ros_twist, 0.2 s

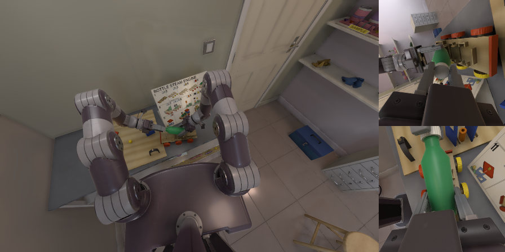R 428 -30 91, 1 66 -75, 100 -2 0, 49. L 431 76 145, -15 -86 -50, 40 41 -82, 31. Base. Camera 11 -13 834, 51 -10 -85, -19 -98 0

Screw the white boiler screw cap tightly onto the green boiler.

right_twist: {linear: {x: 0.000, y: 0.000, z: 0.000}, angular: {x: 0.00, y: 0.00, z: 0.00}}
right_gripper: {position: 0.043}
left_twist: {linear: {x: 0.000, y: -0.002, z: 0.000}, angular: {x: -0.07, y: -1.79, z: -0.93}}
left_gripper: {position: 0.025}
cmd_vel: {linear: {x: 0.000, y: 0.000}, angular: {z: 0.00}}
